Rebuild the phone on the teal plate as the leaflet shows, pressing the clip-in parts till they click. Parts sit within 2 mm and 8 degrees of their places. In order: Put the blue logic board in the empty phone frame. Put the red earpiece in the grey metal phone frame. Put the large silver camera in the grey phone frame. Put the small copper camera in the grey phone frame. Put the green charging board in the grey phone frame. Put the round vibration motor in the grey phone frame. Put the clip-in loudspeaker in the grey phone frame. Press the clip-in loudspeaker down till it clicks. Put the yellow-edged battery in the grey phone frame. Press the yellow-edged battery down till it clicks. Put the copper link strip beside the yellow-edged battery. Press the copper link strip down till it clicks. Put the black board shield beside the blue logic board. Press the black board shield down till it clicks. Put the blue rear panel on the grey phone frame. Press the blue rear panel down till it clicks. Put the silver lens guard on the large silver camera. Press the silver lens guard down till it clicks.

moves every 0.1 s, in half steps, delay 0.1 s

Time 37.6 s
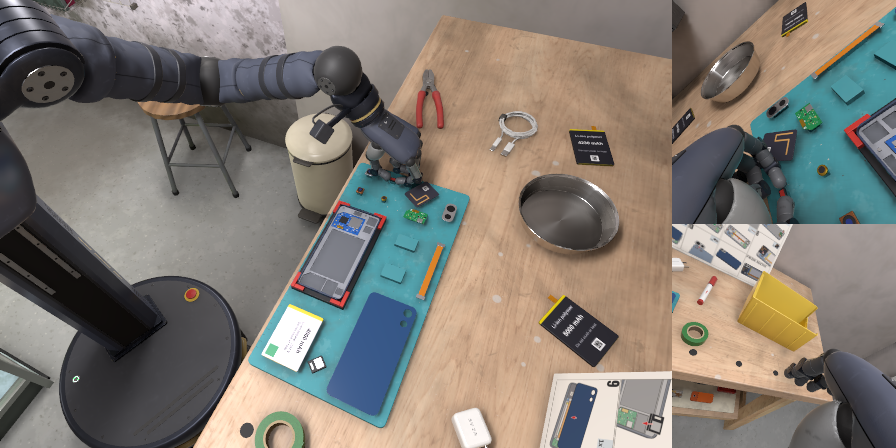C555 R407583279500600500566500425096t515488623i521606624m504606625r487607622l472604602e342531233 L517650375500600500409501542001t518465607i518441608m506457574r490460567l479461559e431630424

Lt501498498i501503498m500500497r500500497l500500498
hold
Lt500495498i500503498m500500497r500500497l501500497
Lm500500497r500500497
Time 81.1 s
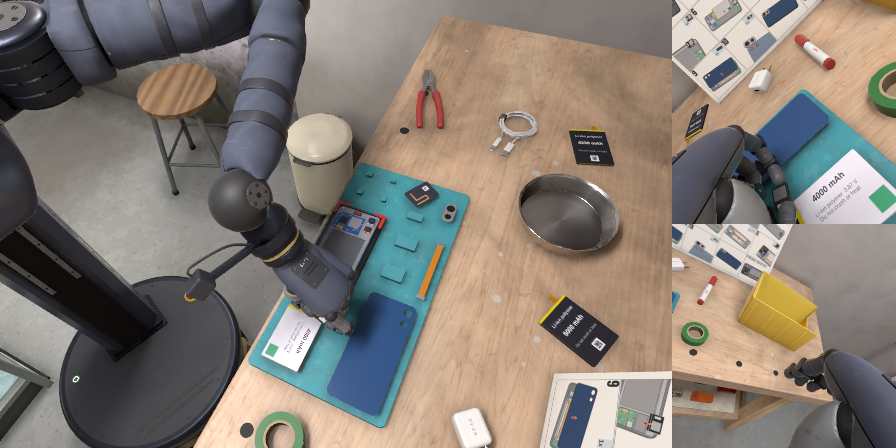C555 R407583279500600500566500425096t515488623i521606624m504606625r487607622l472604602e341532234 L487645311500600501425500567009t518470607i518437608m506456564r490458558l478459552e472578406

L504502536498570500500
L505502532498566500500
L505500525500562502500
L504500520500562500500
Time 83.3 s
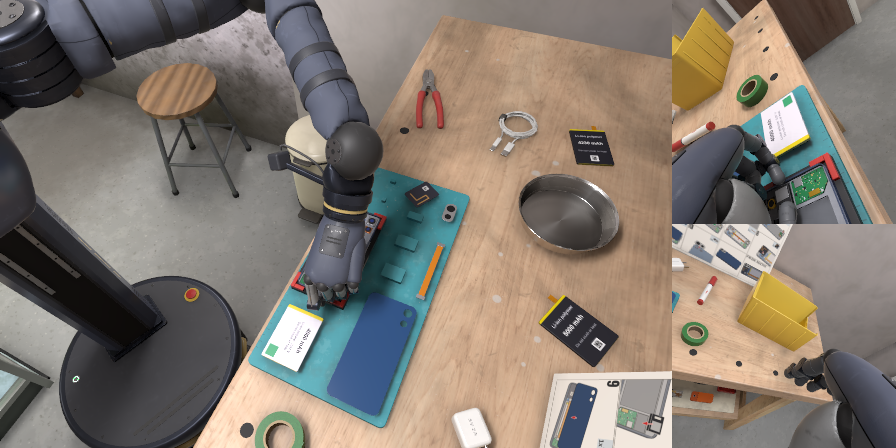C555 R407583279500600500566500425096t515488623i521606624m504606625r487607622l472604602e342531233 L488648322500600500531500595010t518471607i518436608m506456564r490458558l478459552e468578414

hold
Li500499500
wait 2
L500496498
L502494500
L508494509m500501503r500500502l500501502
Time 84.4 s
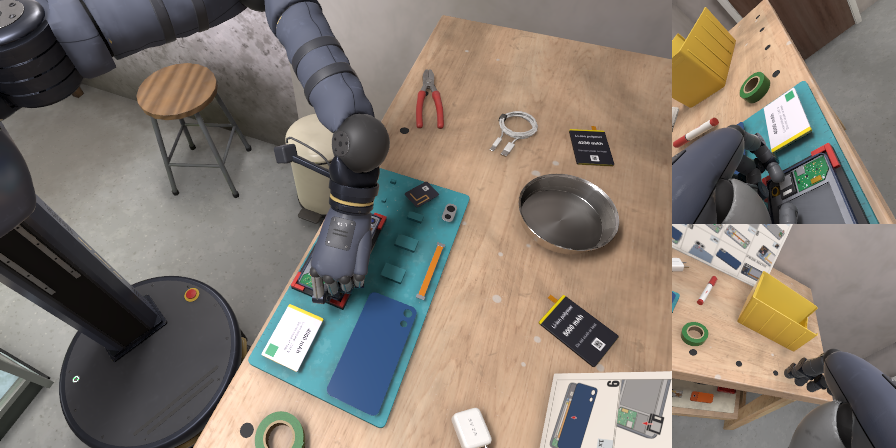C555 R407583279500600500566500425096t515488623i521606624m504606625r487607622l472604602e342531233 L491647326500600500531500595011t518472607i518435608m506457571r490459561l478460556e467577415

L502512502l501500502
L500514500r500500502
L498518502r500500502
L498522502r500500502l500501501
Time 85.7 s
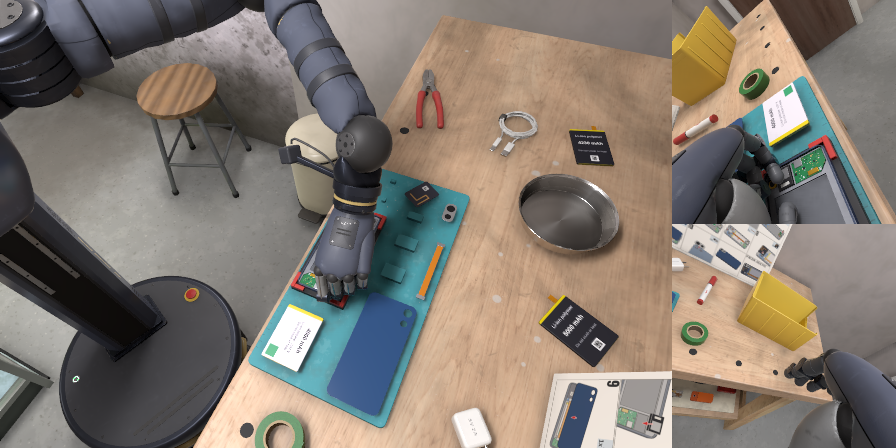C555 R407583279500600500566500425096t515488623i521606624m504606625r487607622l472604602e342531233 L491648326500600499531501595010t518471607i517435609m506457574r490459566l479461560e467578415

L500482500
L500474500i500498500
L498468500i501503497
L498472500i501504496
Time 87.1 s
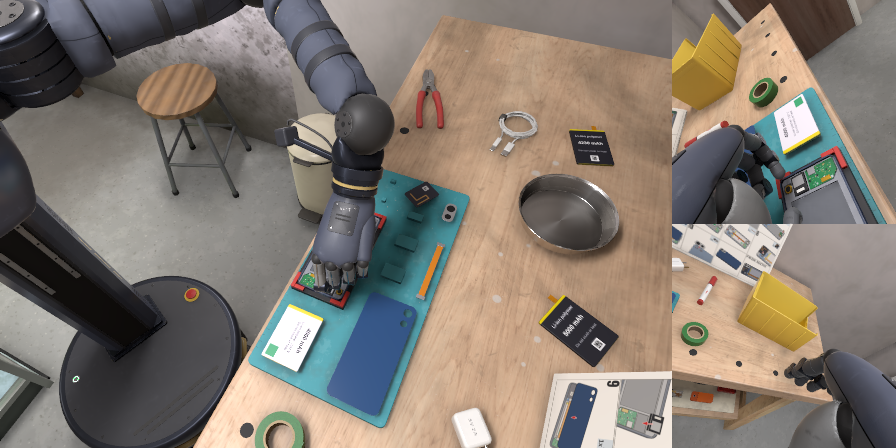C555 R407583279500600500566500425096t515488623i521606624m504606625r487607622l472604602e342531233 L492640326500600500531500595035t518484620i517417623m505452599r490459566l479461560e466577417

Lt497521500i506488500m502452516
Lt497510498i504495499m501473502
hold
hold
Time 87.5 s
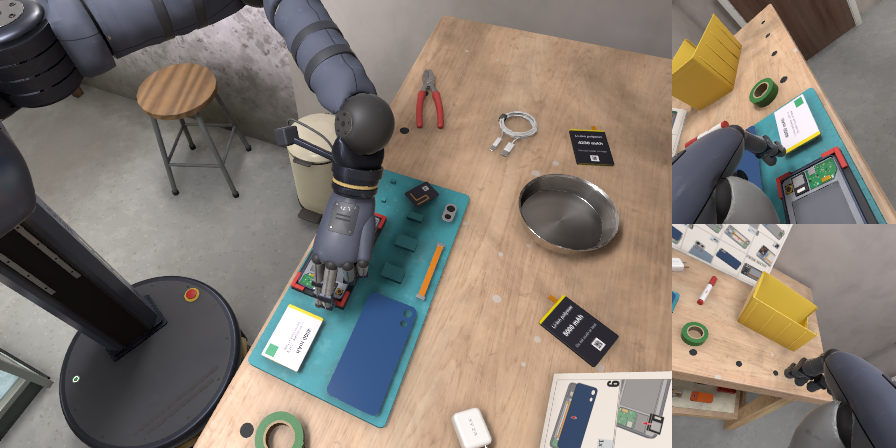C555 R407583279500600500566500425096t515488623i521606624m504606625r487607622l472604602e342531233 L492640326500600500531500595096t515511623i523397625m506396626r490459566l479461560e466577417

Lm500499500
L497500497500494500500t500488501i500507500m500509500
L494500491500484500500t500484501i500511500m500512500
L489500486500470500500t500486501i500511500m500512500
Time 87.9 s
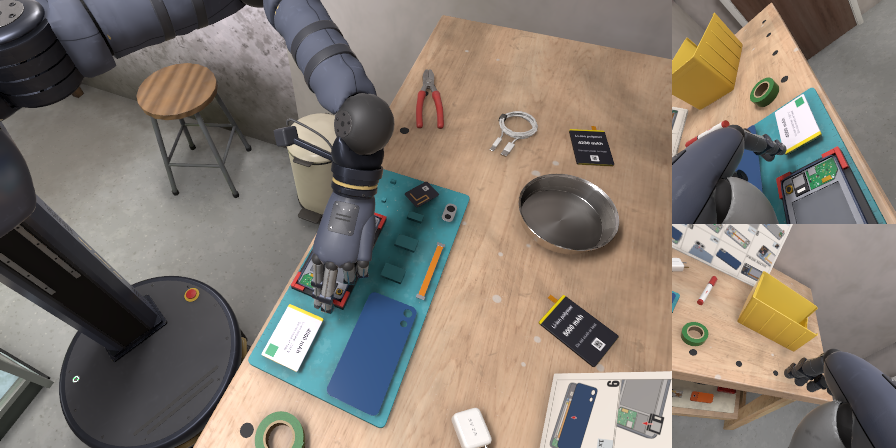C555 R407583279500600500566500425096t515488623i521606624m504606625r487607622l472604602e342531233 L491640326500600500528500596090t515505624i524401626m506399625r490459566l479461560e466577417

L486500483500456500500t500488500i500511500m500512500
L482500475500448500500t500494500i500512500m500512500
L477498468500446500500t500494500i500510500m500511500
L473498461500446500500t500495500i500504500m500505500
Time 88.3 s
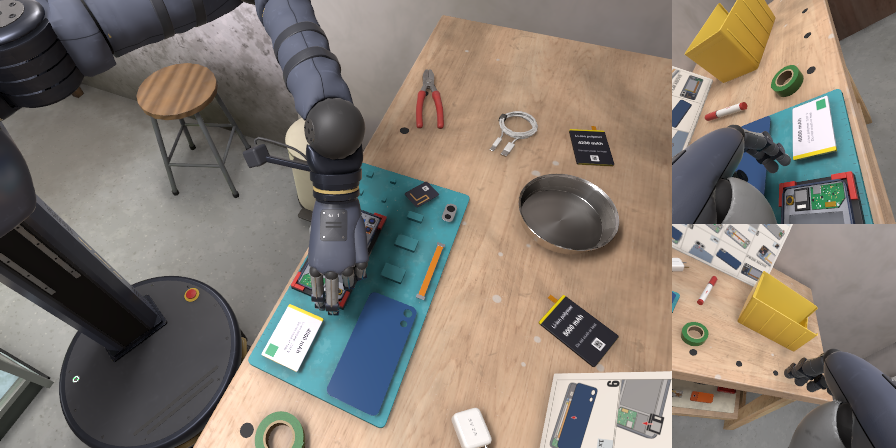C555 R407583279500600500566500425096t515488623i521606624m504606625r487607622l472604602e342531233 L488640321500600500494500600061t515491624i524417626m506415625r490459566l479461560e464577419

L470500455500446500500i500502500m500503500
L470500455500446500500t500498500i500502500r500500499l500500499
L473500459500444500500t500495499i500504499m500504499r500500497l500500497e529496455
L478500464498444500500t500499500i500501500m500501500r500501500l500501500e532494448
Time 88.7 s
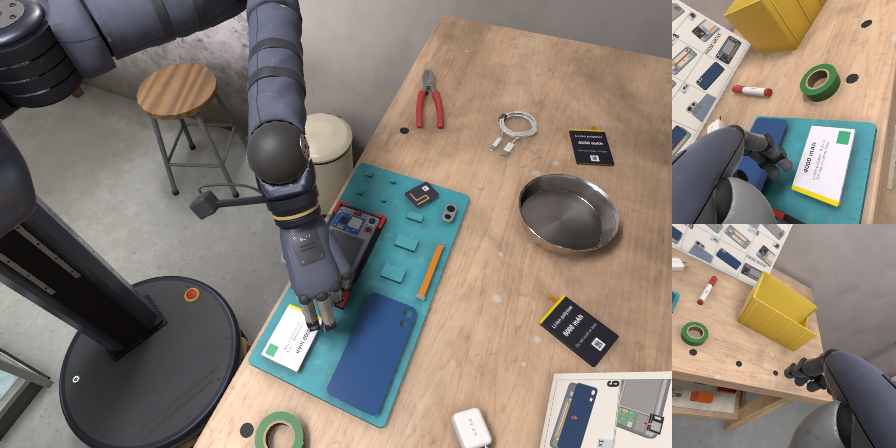C555 R407583279500600500566500425096t515488623i521606624m504606625r487607622l472604602e342531233 L482640312500600501455499589053t515487624i524420626m506419625r490459566l479461559e469577411

L481498469498444498500i500499500l500500501
L485498477500444498500r500500502
L488498482500444500500t500501500
L491500486500452500500
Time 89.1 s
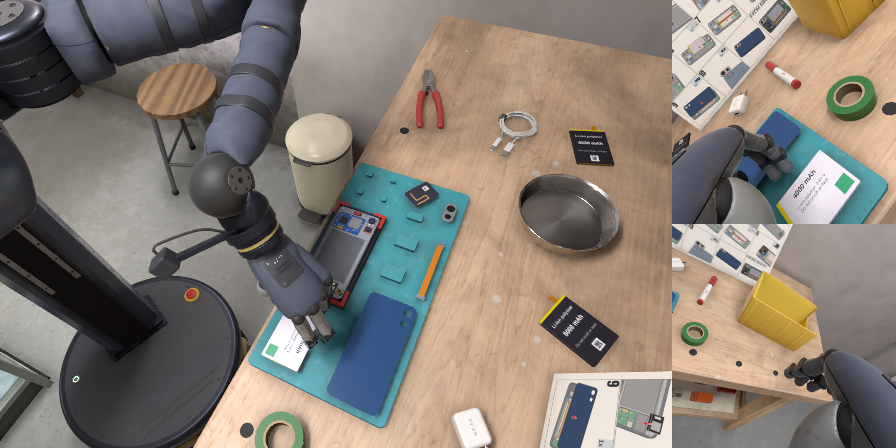C555 R407583279500600500566500425096t515488623i521606624m504606625r487607622l472604602e342531233 L478640306500600500422500562051t515486624i524420625m506420625r490460566l478461560e475577398

L492502490500464500500
L494500493500478500500
hold
L500500500
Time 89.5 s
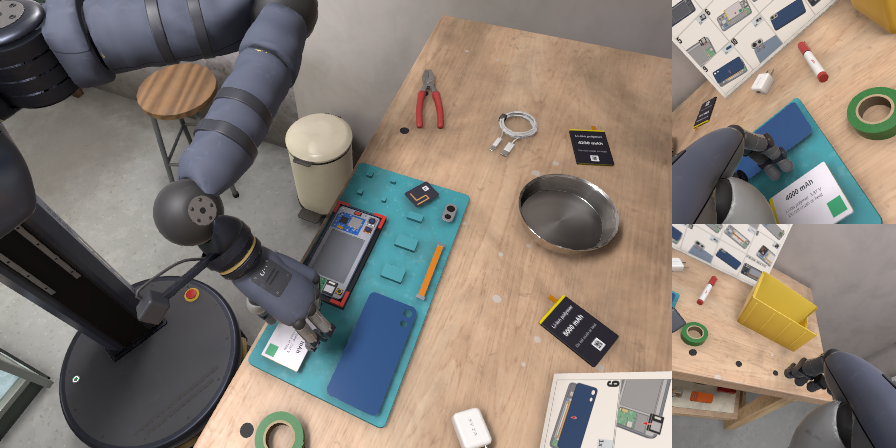C555 R407583279500600500566500425096t515488623i521606624m504606625r487607622l472604602e342531233 L476640303500600499409501542052t515487624i524420625m506420625r490460566l478461560e477578391

hold
hold
L498510498
L498520498
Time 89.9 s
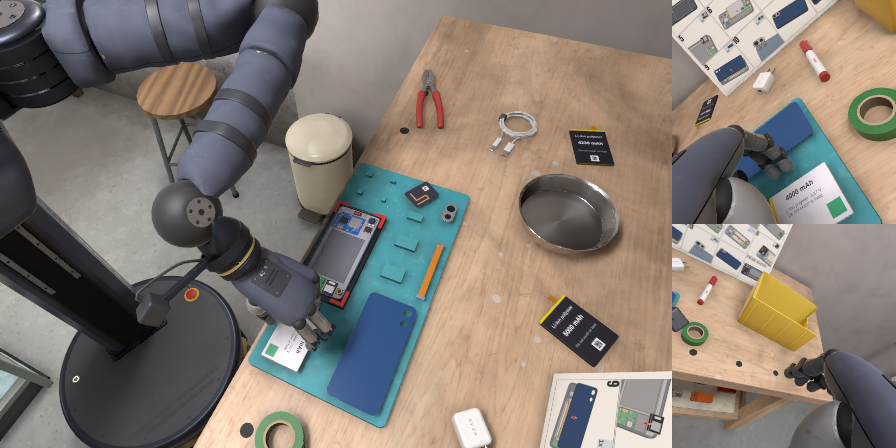C555 R407583279500600500566500425096t515488623i521606624m504606625r487607622l472604602e342531233 L476641303500600500410501543052t515487624i524420625m506420625r490460566l478461560e477578391

L498520498e502498491
L500514500500498500500e501500496
L500510500e501502496
L500508500
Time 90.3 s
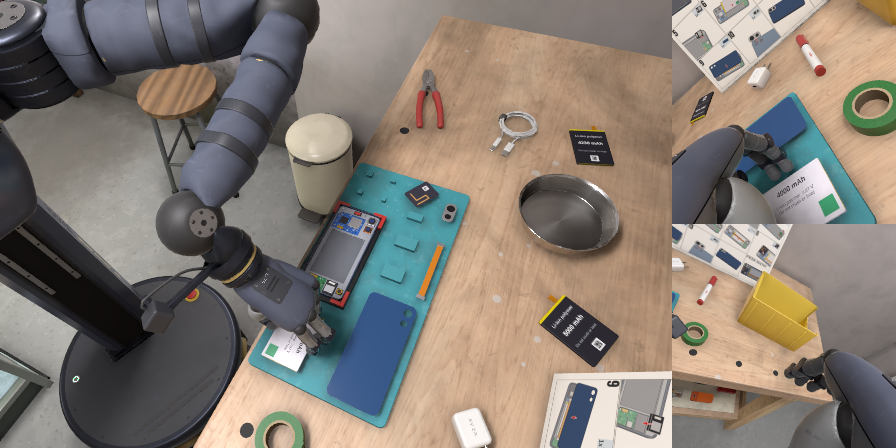C555 R407583279500600500566500425096t515488623i521606624m504606625r487607622l472604602e342531233 L476644303500600500409500542052t515487624i524420625m506420625r490460566l478461560e477578390

L500504500
hold
Lt500496500i500504500m500504500
Lt500495500i500505500m500505500
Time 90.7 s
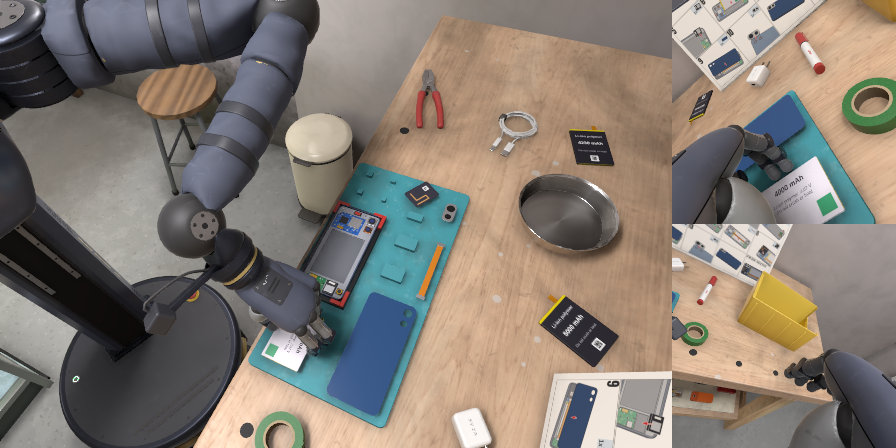C555 R407583279500600500566500425096t515488623i521606624m504606625r487607622l472604602e342531233 L476645303500600500409500542051t515486624i524421625m506421625r490460566l478461560e477578389

Lt500495500i500505500m500505500
Lt500495500i500505500m500505500
Lt500496500i500505500m500505500
Lt500499500i500505500m500501500
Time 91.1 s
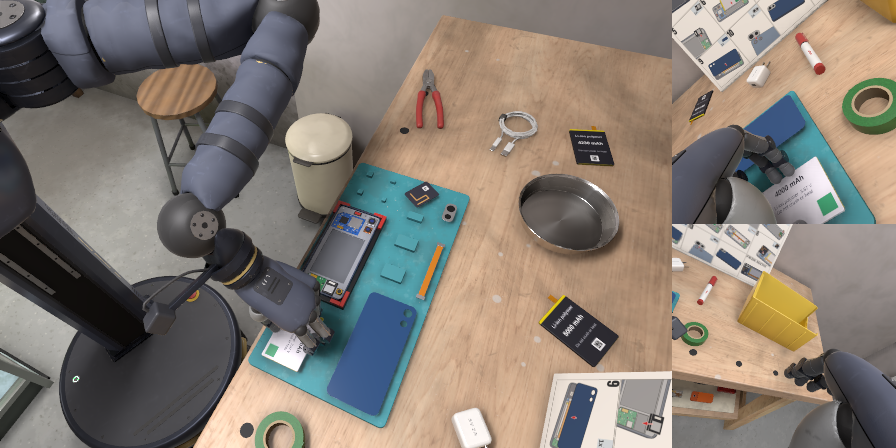C555 R407583279500600500566500425096t515488623i521606624m504606625r487607622l472604602e342531233 L476645303500600500409501542041t515482625i524427625m506425626r490460566l478461560e477578389

Lt500498500i500501500m500502499
Lt501493499i500502499m500504499r500500498l501500498
Lt501492499i500503499m500504499r500500497
Lr500500497l501500497
Lr500500497
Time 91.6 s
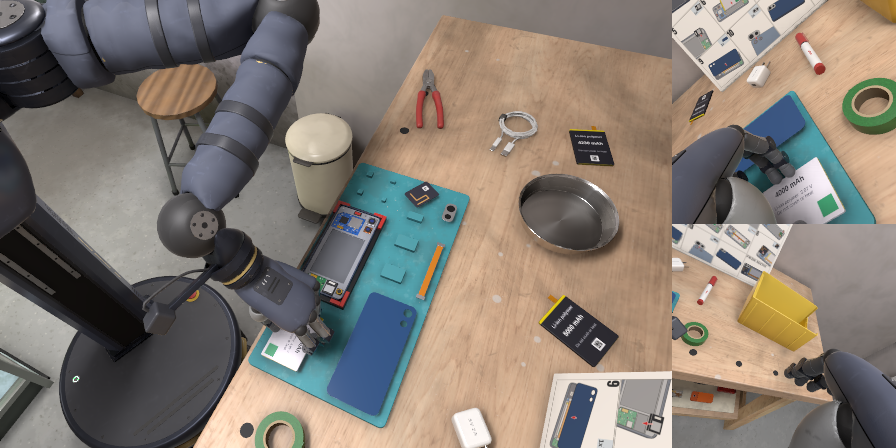C555 R407583279500600500566500425096t515488623i521606624m504606625r487607622l472604602e342531233 L476645303500600500409500542041t515482625i524427625m506425626r490460564l479461558e477578389

Lr500500497l500500498
Lr500500497l500500498
L500500500
L500492500r500499497l501499498
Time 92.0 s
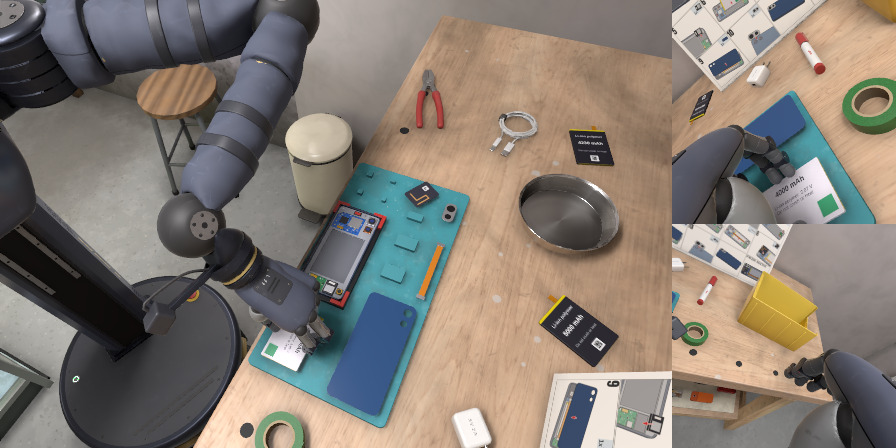C555 R407583279500600500566500425096t515488623i521606624m504606625r487607622l472604602e342531233 L476645303500600500409500542041t515482625i524427625m506425626r490460561l479460555e477578389

L501484504
L508478517
L518478535r500499499l500499498
L529484561
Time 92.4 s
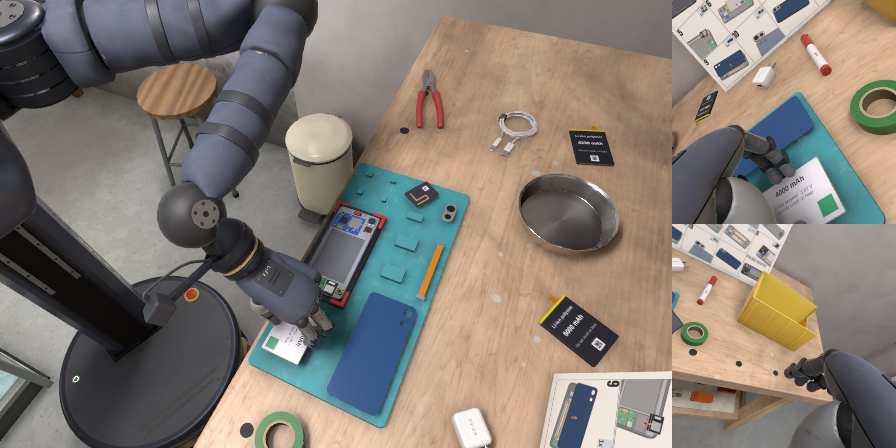C555 R407583279500600500566500425096t515488623i521606624m504606625r487607622l472604602e342531233 L478641307500600500409500542041t515482625i524427625m506425626r490459559l479459553e476577395

L540492583
L544498593
L544500593
L537502578
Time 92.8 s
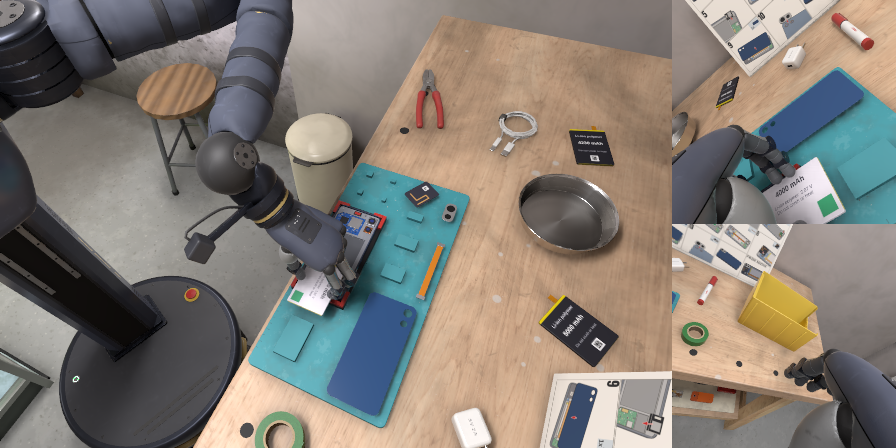C555 R408583279500600500566500425096t515488623i521606624m504606625r487607622l472604602e342531233 L487640327500600500409500542041t515482625i524427625m506425626r490458558l479459552e465577417

L529504561
L519508539
L510512518
L504510507
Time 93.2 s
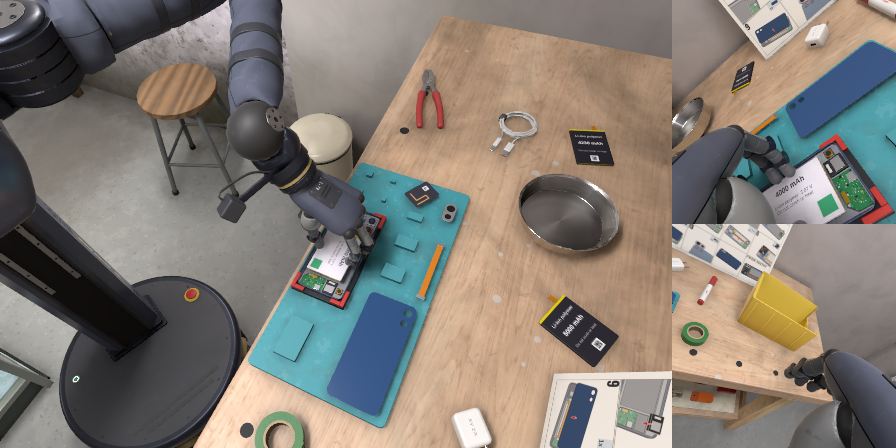C555 R407583279500600500566500425096t515488623i521606624m504606625r487607622l472604602e342531233 L492642336500600500409500542041t515482625i524427625m506425626r490458558l479459552e459577426

hold
hold
L500498498
hold
L502502498500498500500
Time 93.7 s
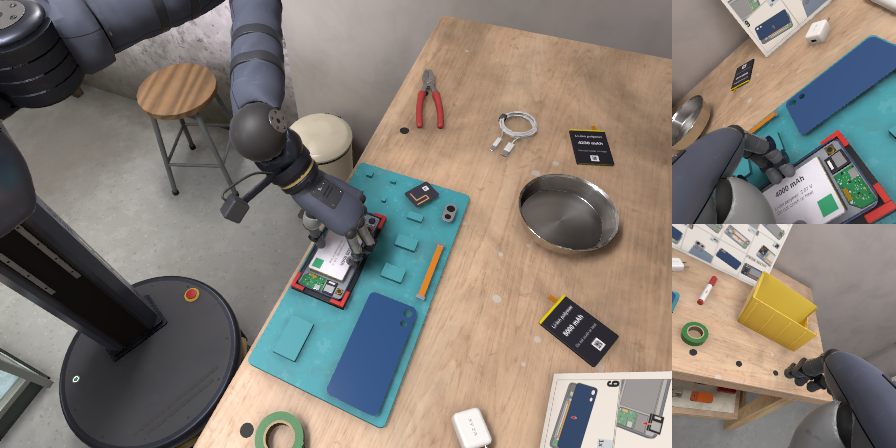C555 R407583279500600500566500425096t515488623i521606624m504606625r487607622l472604602e342531233 L492642336500600500409500542041t515482625i524427625m506425626r490458558l479459552e459577426

L502506498
L502506500
L500504500r500499499
Lt501495499i499501500m500502499r500500501l500501501
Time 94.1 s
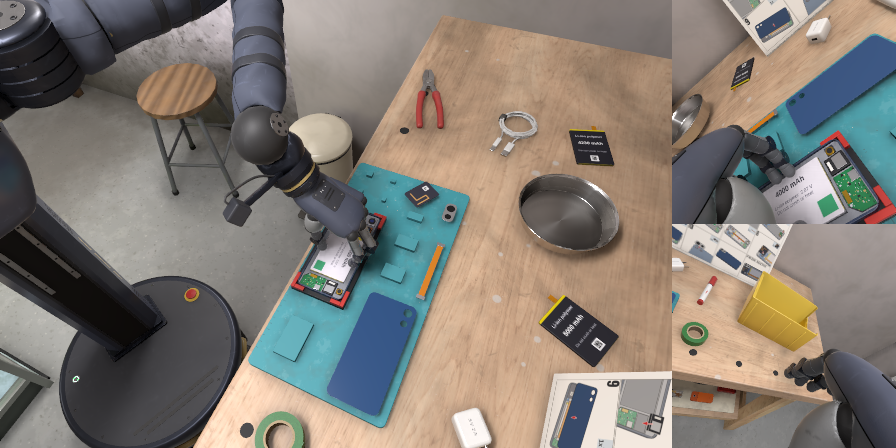C555 R407583279500600500566500425096t515488623i521606624m504606625r487607622l472604602e342531233 L493643336500600500409500541041t515482625i524427625m506425626r490458558l479459552e460577425

Lt500499499i500498500m500499499r500500502l500501504
Lt500502500i500495500m500497500r500502507l501502506
Li500495500r500500504l500501505
Lr499500504l500501504
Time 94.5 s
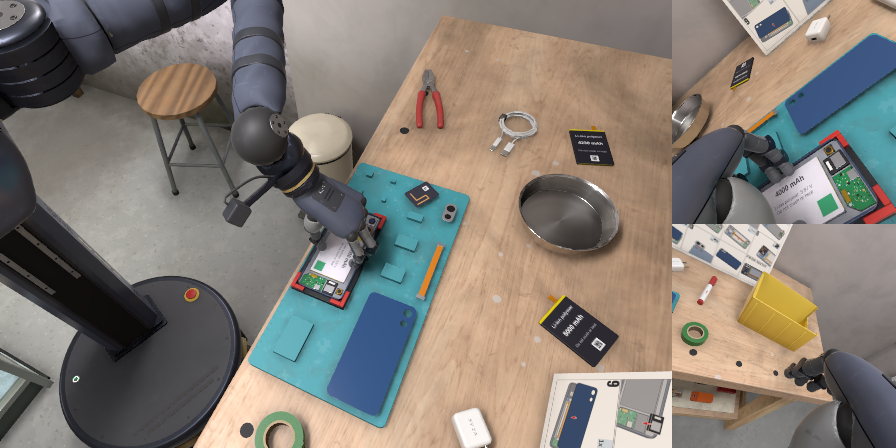C555 R407583279500600500566500425096t515488623i521606624m504606625r487607622l472604602e342531233 L492643336500600500409500541046t515484624i524423625m506423625r490459563l479461557e460577425

Lr500500502
Lr500500502
Lr500501501
Lr500501501
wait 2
L500496500
L497492503
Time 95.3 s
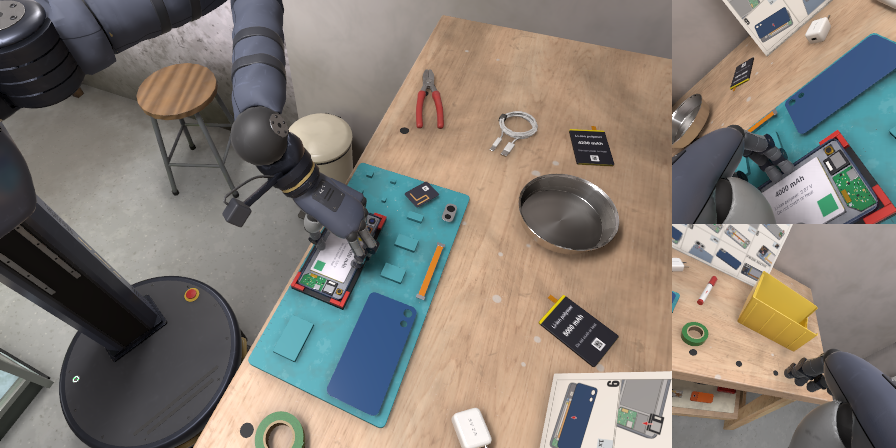C555 R407583279500600500566500425096t515488623i521606624m504606625r487607622l472604602e342531233 L492643336500600500409500541047t515484625i524422625m506422626r490460566l479461559e459577425

L479494509
L465498516
L465500516
L472502512
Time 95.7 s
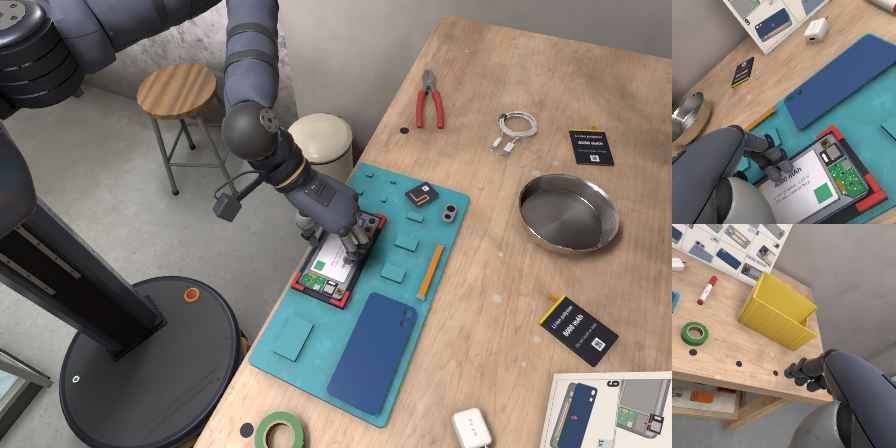C555 R407583279500600500566500425096t515488623i521606624m504606625r487607622l472604602e342531233 L487642338500600500409500541047t515484625i524422625m506422626r490460566l479461559e457577428

L485508505
L497514503
L500516500
L498522500
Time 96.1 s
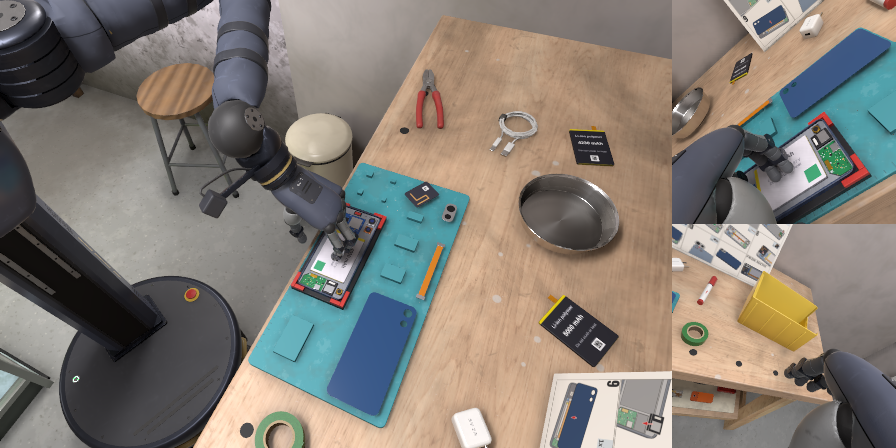C555 R407583279500600500566500425096t515488623i521606624m504606625r487607622l472604602e342531233 L485644339501600499409501541046t515484625i524423625m506423625r490460566l479461559e456577429

L498526502
L498528502
L500528502m501498501
hold
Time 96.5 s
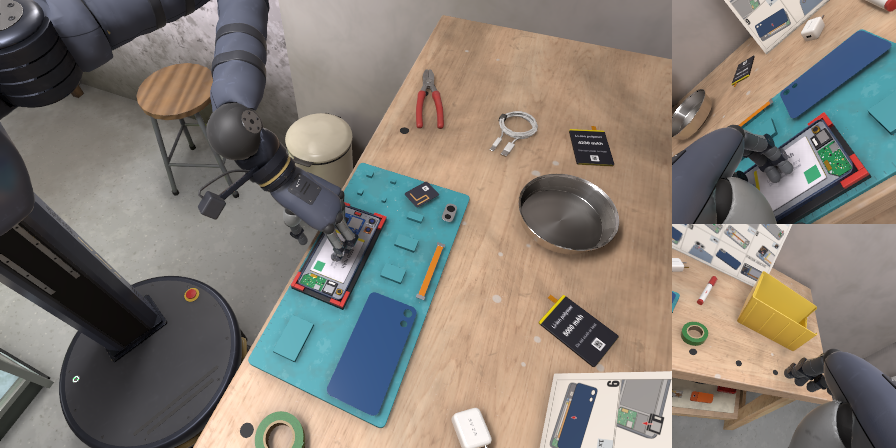C555 R407583279500600500566500425096t515488623i521606624m504606625r487607622l472604602e342531233 L485644339503600498409504541046t515484625i523423625m506424624r490460566l479461559e456577429

Lm501497502
Li501497502m501496502
L498524502
L498512502m501495502
L498498502i501497501m501495502
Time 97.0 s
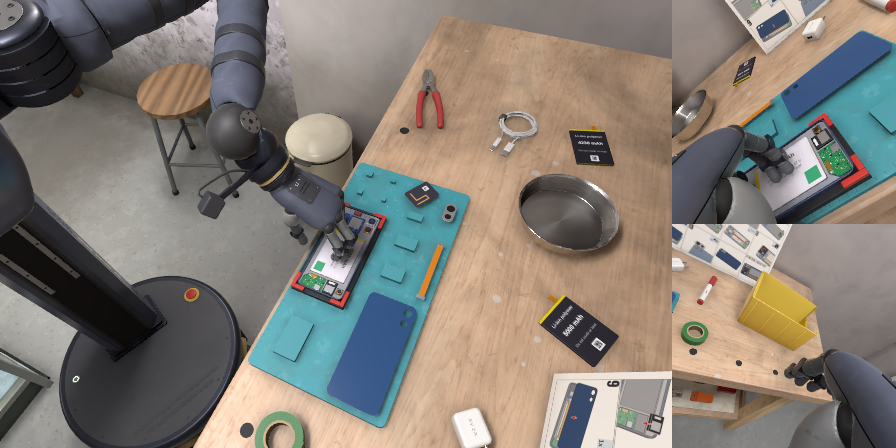C555 R407583279500600500566500425096t515488623i521606624m504606625r487607622l472604602e342531233 L485644340503600498409503541047t515484625i524422626m506422625r490460566l479461559e456577429

L502490500
L502484498i500499500
L498482498i499501499m499502499
L498484500
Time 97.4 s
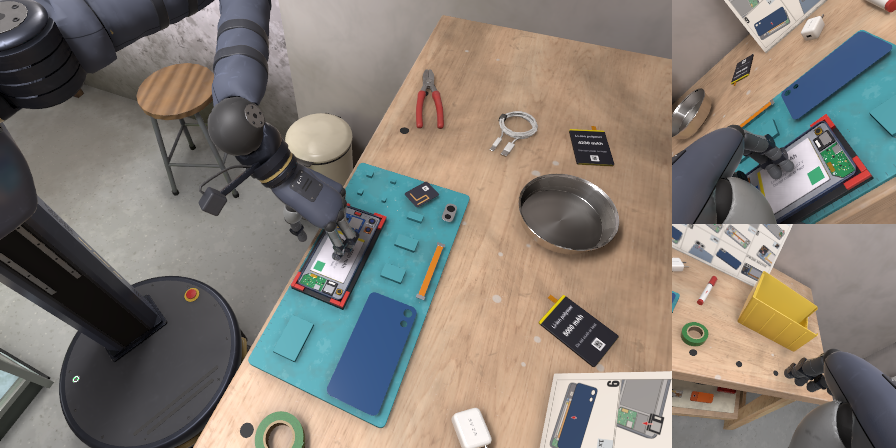C555 R407583279500600500566500425096t515488623i521606624m504606625r487607622l472604602e342531233 L485641339500600500409501541049t515484625i524421626m507419626r490460566l479461559e456577429

L500492502m499503499
hold
hold
hold
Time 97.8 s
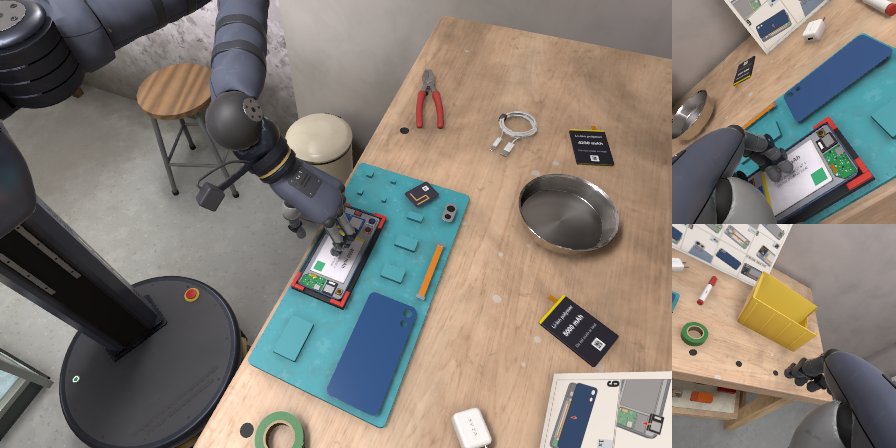C555 R408583279500600500566500425096t515488623i521606624m504606625r487607622l472604602e342531233 L485640340500600500409500541047t515484625i523422625m506422625r490460566l479461559e455576430

L498498498
Lt500503500i499496501m500504498
L500500500t500511501i497487502m499520487
Lt500521500i495481500m499528472
Lt500523499i494480498m500527458
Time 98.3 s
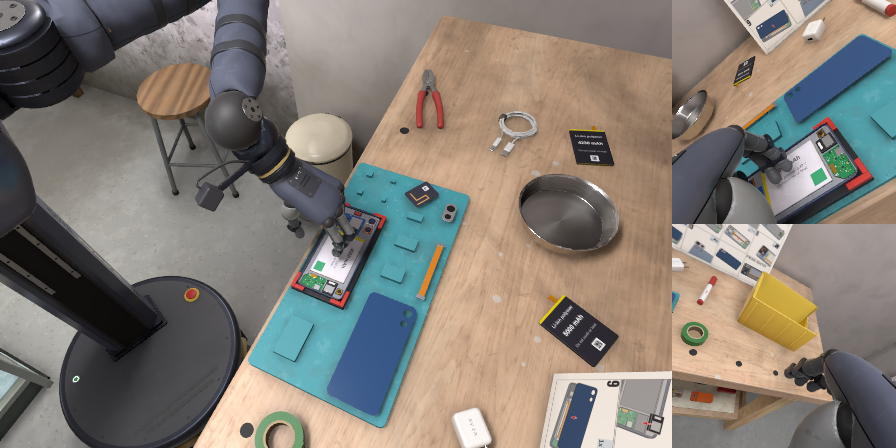C555 R407583279500600500566500425096t515488623i521606624m504606625r487607622l472604602e342531233 L485640340500600500409500541052t515491625i522413627m505436617r490460566l479461559e455576430

Lt500517498i494485497m501514464
Li498492498m501505483
Li498498499m501502493
Lm500500496
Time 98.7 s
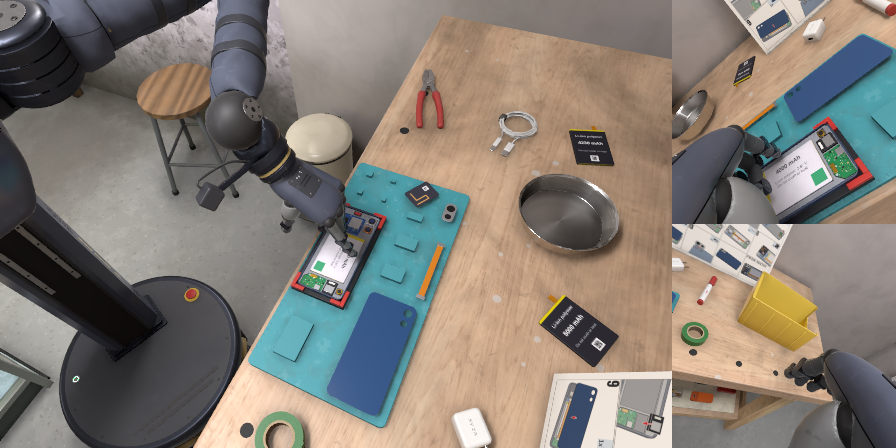C555 R407583279500600500566500425096t515488623i521606624m504606625r487607622l472604602e342531233 L485640340500600500409500541070t515511623i516395624m506456578r490460566l479461559e455576430

Li499499500
Lt500490501i500504501
L506500499498500500500t500485501i500511502
L512500499496500501500t500485498i500512501
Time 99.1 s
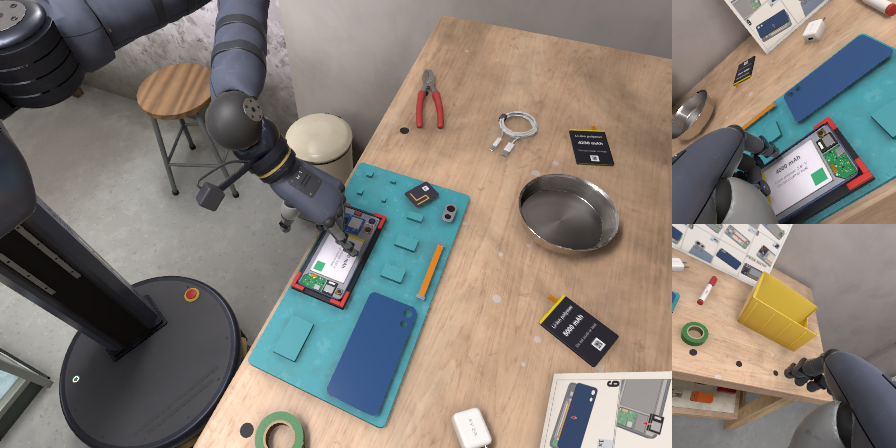C555 R407583279500600500566500425096t515488623i521606624m504606625r487607622l472604602e342531233 L485640340500600500409500541064t515506624i515399625m506456574r490460566l479461559e455576430

L517500503495500503500t500488492i500507499e493506506
L521500502493500504500t501487483e490506508
L527498502493500504500t501490486i500507489e491502506
L531498502493502504500t501489490i501512482e493500506
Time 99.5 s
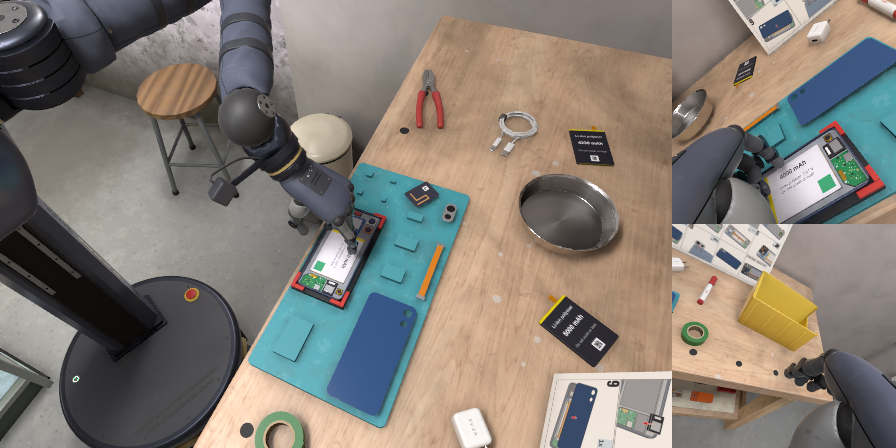C555 R407583279500600500566500425096t515488623i521606624m504606625r487607622l472604602e341531234 L489640340498600495409500541039t516487613i515410625m506456574r490460566l479461559e454577431

L537500502493502504500t501489496i501511484
L544502503493500504500t501489499i501509492
L547502502493500504500t501489499i501510498
L547500500492500502500t500496500i501512500
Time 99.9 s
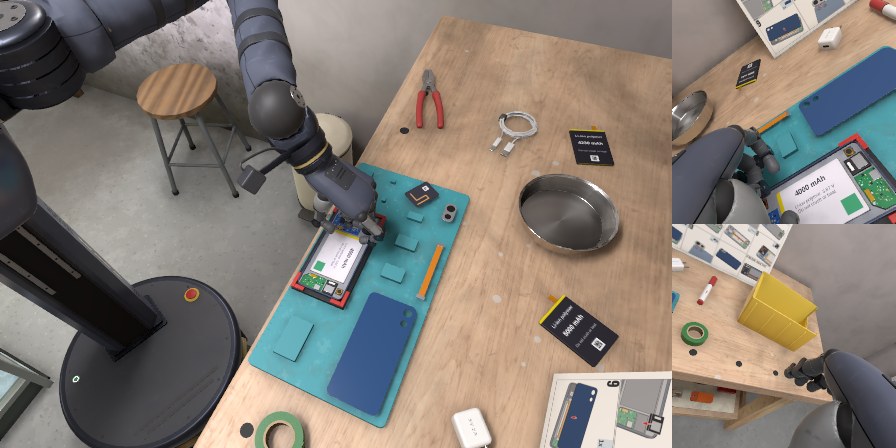C555 R407583279500600500566500425096t515488623i521606624m504606625r487607622l472604602e341531234 L498640340495599490409500542019t517474607i516425608m506456574r490460566l479461559e454577431

L547500502492500502500t501497500i501505500
L547500502493500504500t500498500i500505500
L547500502493500504500t500502500i501504500
L547500502492500502500t500501500
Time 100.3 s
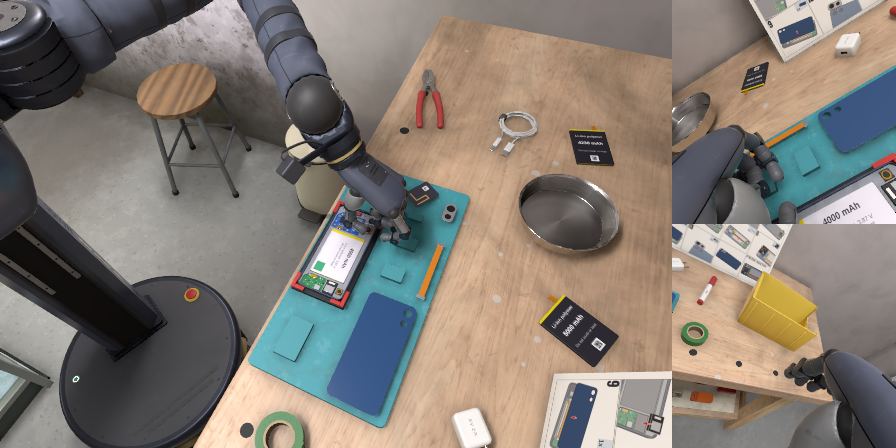C555 R407583279500600500566500425096t515488623i521606624m504606625r487607622l472604602e341531234 L508640340492598484409500542009t518469606i517434608m506456574r490460566l479461559e456577429

L547500502492500502500t500503499i500501499
L547500502493500504500t500497499i500503498m500500499r500499498l500500499
L547500502493500504500t500498500i499500500m500500501r500499500l501500500
L547500502492500502500t500498500i500502500m501500500
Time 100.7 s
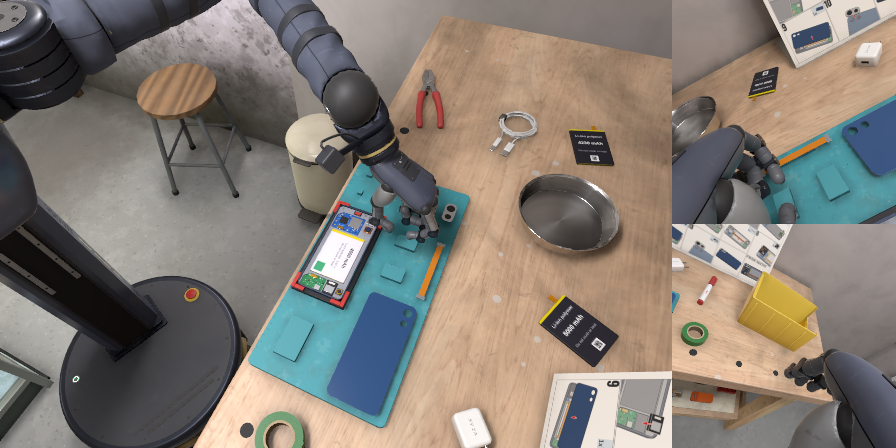C555 R407583279500600500566500425096t515488623i521606624m504606625r487607622l472604602e341531234 L519640340489597478409500542008t518470606i518438607m506456573r490460565l478461559e458577426

L547502502492500502500t500498499i500503499m500500497r500500498l500499498
L544502503493500504500t500500501i500499500m500500501r500500501l500500501
L537504502493500504500t500500501i500499501l500500501
L531508502493502504500m500500502
